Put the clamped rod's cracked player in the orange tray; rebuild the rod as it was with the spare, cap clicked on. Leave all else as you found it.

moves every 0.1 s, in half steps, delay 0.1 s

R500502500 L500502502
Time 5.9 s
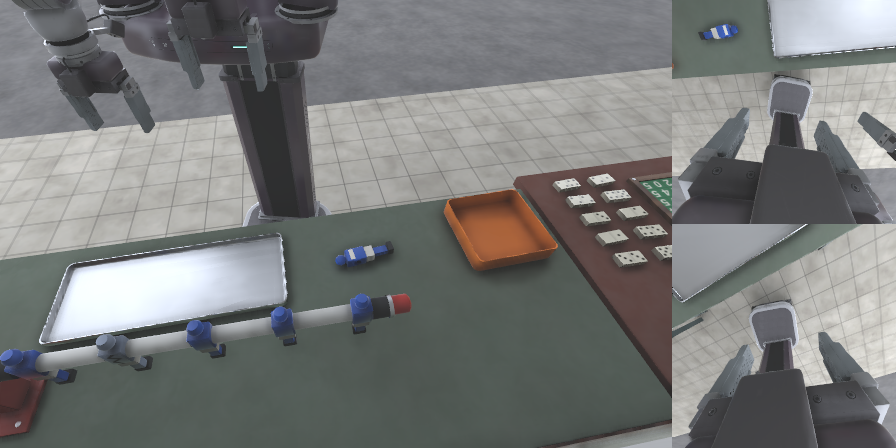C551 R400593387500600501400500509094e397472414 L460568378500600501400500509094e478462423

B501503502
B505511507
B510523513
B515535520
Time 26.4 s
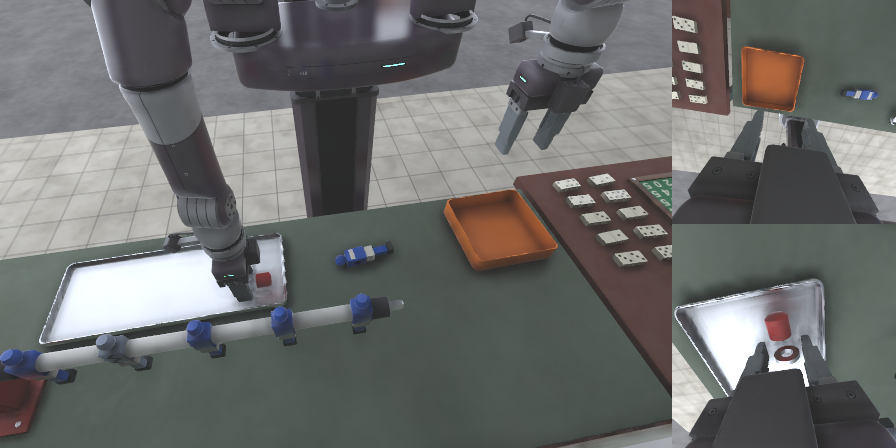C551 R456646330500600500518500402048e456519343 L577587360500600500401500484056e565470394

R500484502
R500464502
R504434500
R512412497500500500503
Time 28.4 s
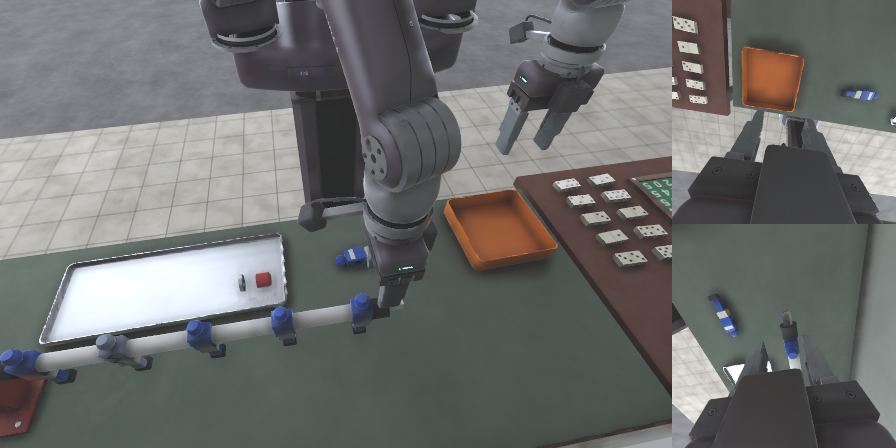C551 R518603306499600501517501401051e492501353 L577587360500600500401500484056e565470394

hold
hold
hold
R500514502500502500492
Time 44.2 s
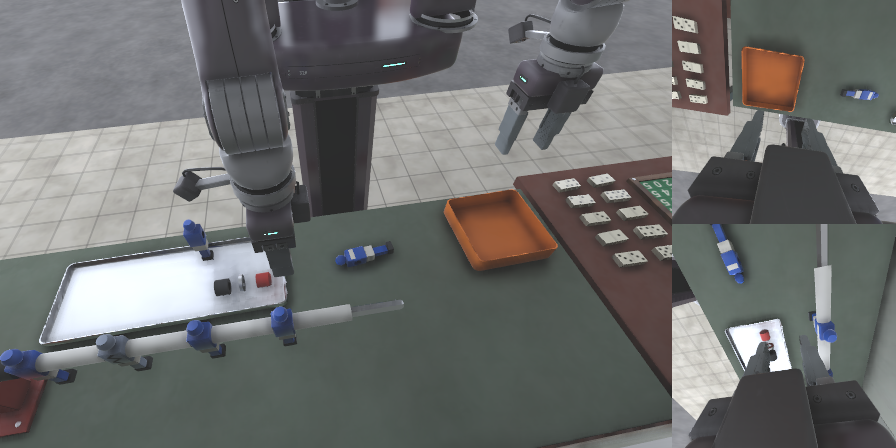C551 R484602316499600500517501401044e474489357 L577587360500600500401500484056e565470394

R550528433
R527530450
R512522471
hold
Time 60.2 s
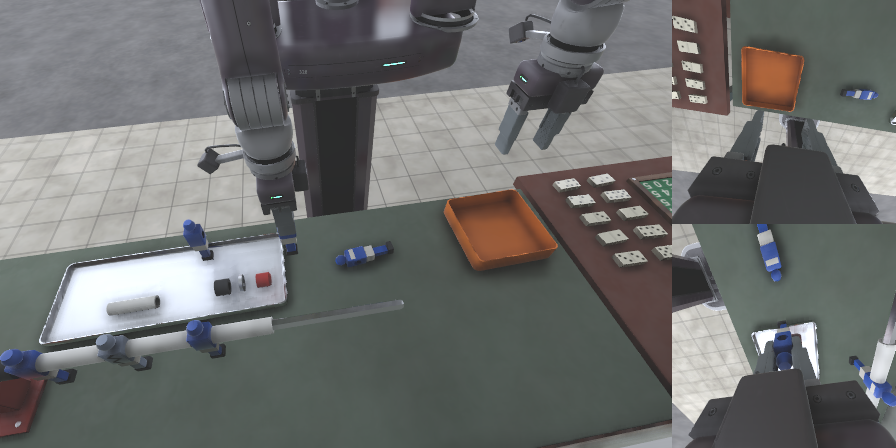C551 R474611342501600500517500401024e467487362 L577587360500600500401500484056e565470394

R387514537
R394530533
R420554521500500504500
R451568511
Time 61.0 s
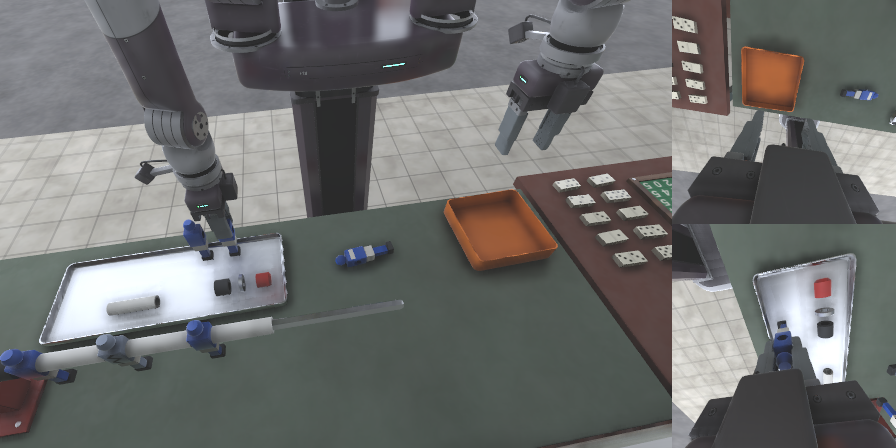C551 R448625349500600500517500401024e449498357 L577587360500600500401500484056e565470394

hold
hold
hold
hold
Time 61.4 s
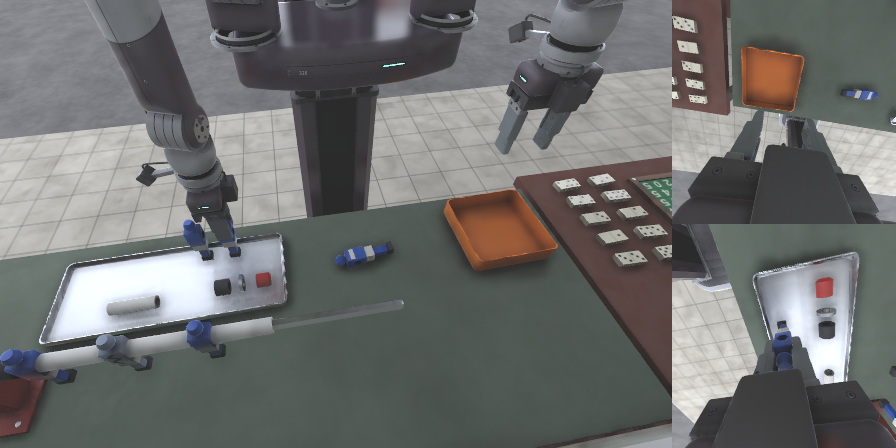C551 R448626349500600500517500401024e449499358 L577587360500600500401500484056e565470394

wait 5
R500502500500500500515
hold
hold
hold
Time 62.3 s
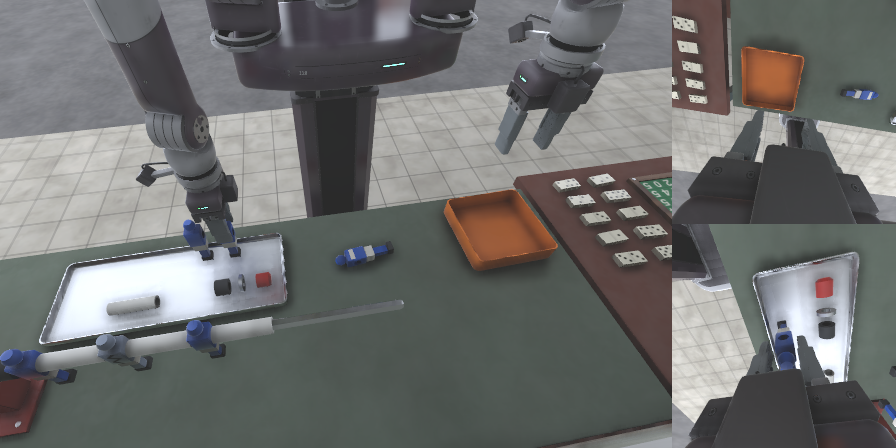C551 R448626349500600500517500401039e449499358 L577587360500600500401500484056e565470394

R500494502
R500480502e505482520 Le500500498
R500458502e508464537
R502430500
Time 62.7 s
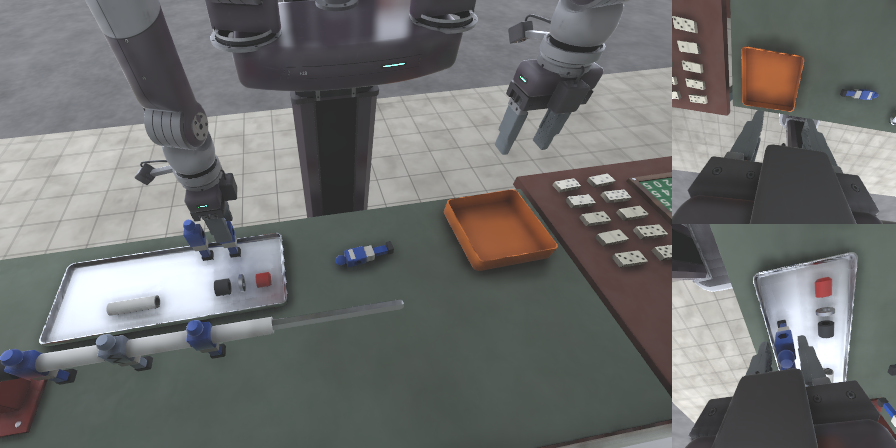C551 R448623349500600500517500401039e450495362 L577587360500600500401500484056e565470394

R507418488500500500505
R517428461
R528450436
R538468414
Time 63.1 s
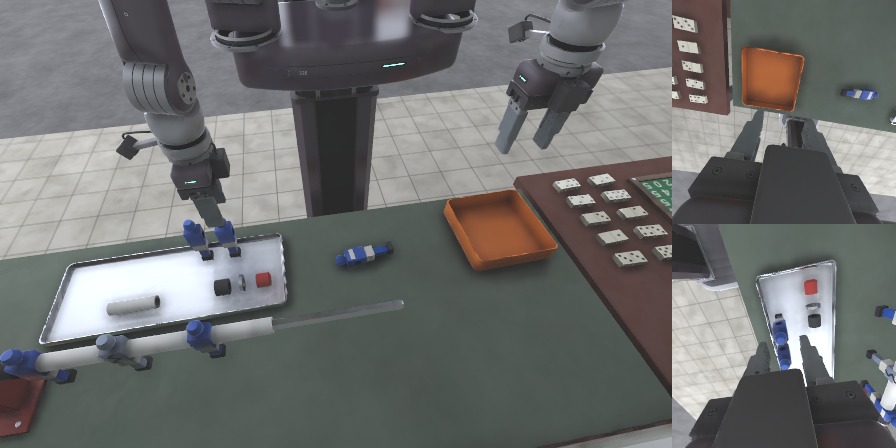C551 R450608343500600499517499401044e454485368 L577587360500600500401500484056e565470394

R540480404
R543484401
R543486401
R541488400
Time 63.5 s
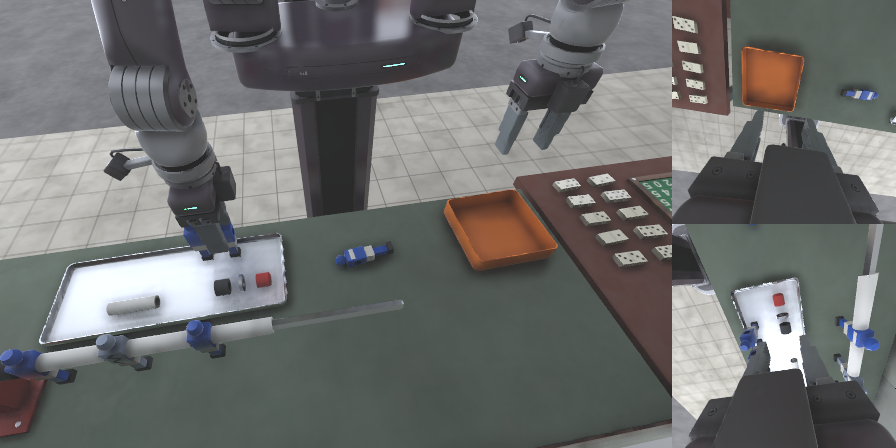C551 R459603324499600500517501401044e460488360 L577587360500600500401500484056e565470394

R539496400
R534512402
R526524415
R516528439
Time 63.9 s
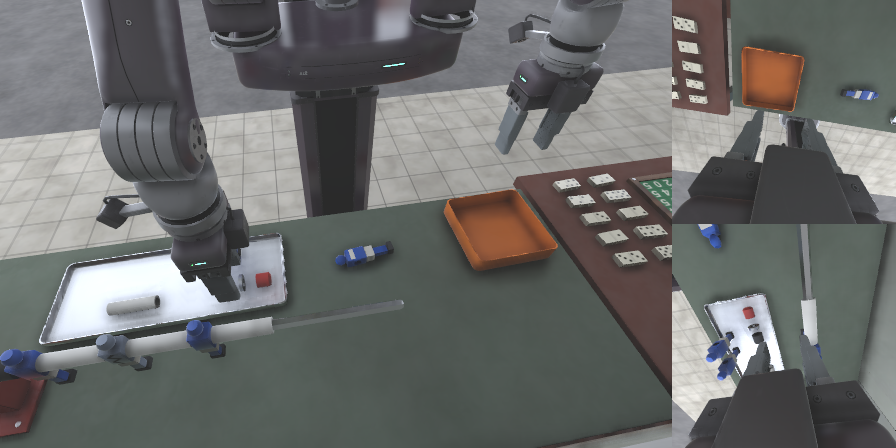C551 R466603303499600501517501401044e464497350 L577587360500600500401500484056e565470394

R506522464
R503514486
hold
R500502502
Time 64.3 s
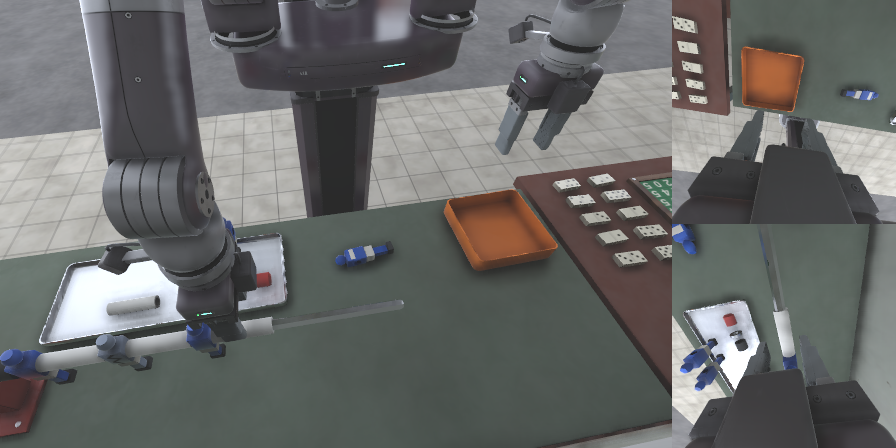C551 R468607297500600500517500401044e464502347 L577587360500600500401500484056e565470394

hold
hold
R500512502500500500492
R500524502
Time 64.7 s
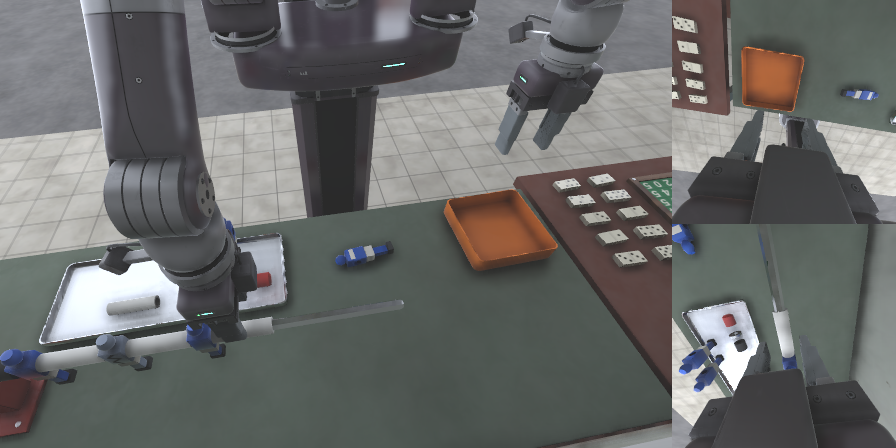C551 R468608297500600500517500401036e464502347 L577587360500600500401500484056e565470394

R500542500
R498552500
R498548502
R500534502
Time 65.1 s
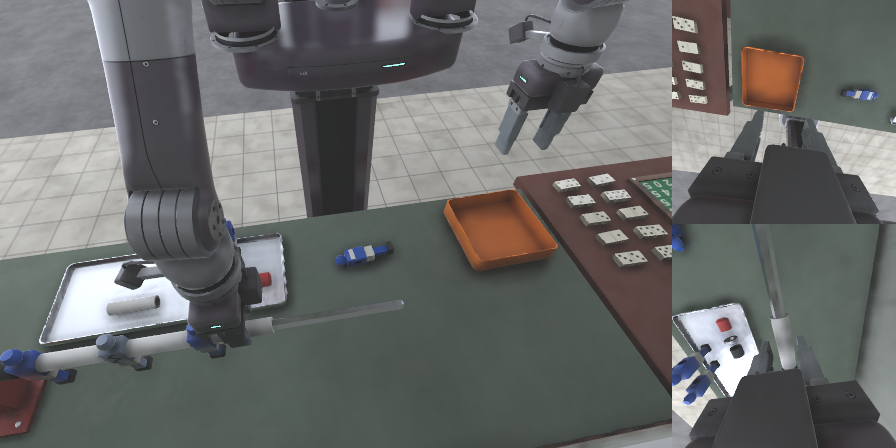C551 R468617297500600501517501401036e464509344 L577587360500600500401500484056e565470394

R500516500
hold
hold
R500500502500500500482
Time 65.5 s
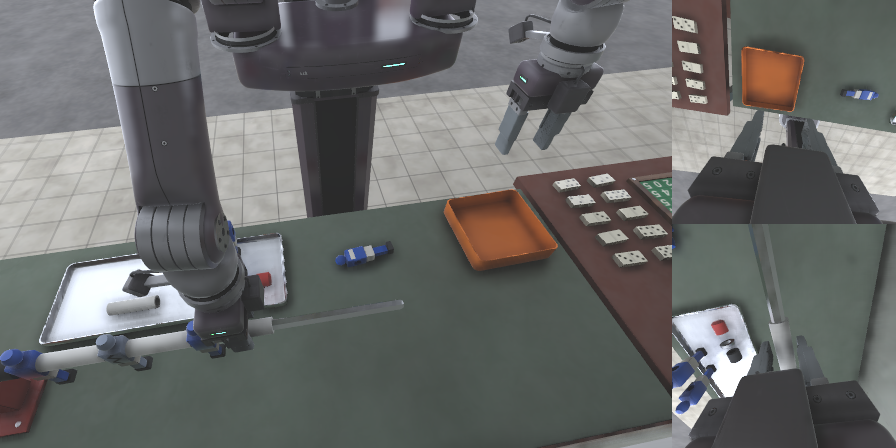C551 R468619296500600500517500401036e464510344 L577587360500600500401500484056e565470394

hold
hold
hold
hold
R500502502500500500493
R500502502500500500504
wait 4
R518500505
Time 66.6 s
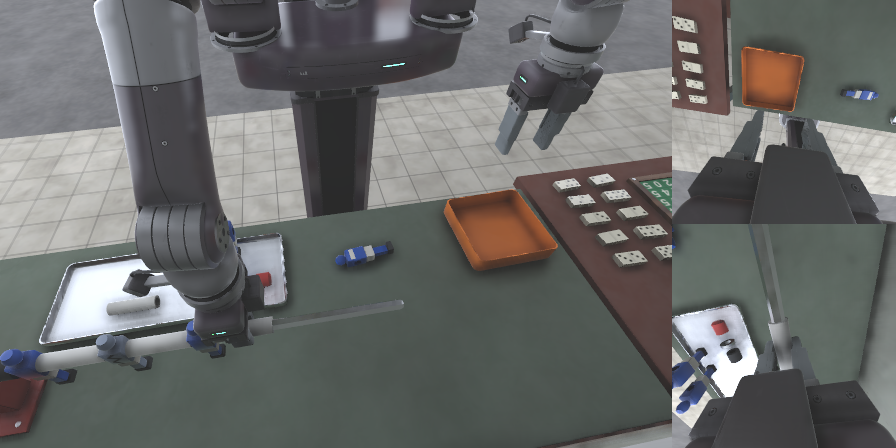C551 R468619296500600500517500401023e464510344 L577587360500600500401500484056e565470394

R540500509
R571500513
R595500516
R607500519
